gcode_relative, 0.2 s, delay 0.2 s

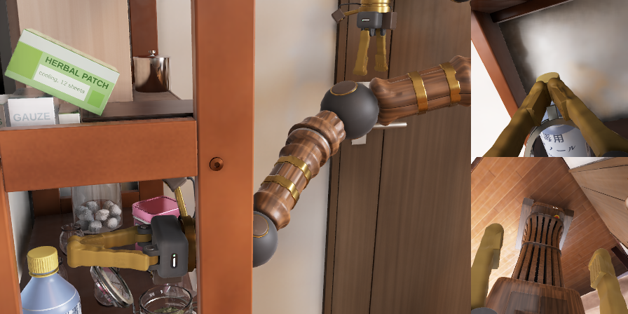R 428 45 332, 0 0 -100, 0 -100 0, 100. L 433 826 173, 58 81 5, 81 -58 0, 0. Camera -39 1127 429, 60 -76 -26, -78 -62 0

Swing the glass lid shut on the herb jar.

T2 G91 G1 X-7.1 Y-11.2 Z4.4 A1.6 B-1.2 C-0.1 S0.0
